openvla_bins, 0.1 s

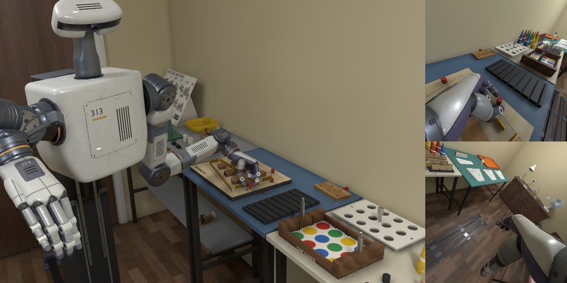R -271 157 731, 5 94 34, 76 18 -62, 96, tips 15 -12 123, 21 106 124, 4 106 125, -13 107 122, -28 104 102. L 143 159 1636, 2 91 -42, -100 4 3, 12, tips 15 -28 124, 15 -66 125, 7 -43 70, -10 -40 63, -21 -40 56. Base. Camera 751, -5 -94 -34

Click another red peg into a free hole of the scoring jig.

128 128 128 128 128 128 255 128 128 128 128 128 128 128 128 128 128 128 128 128 128 128 128 128 128 133 128 127 29 128 128 128 128 128 128 128 128 128 128 128 128 128 129 128 128 128 128
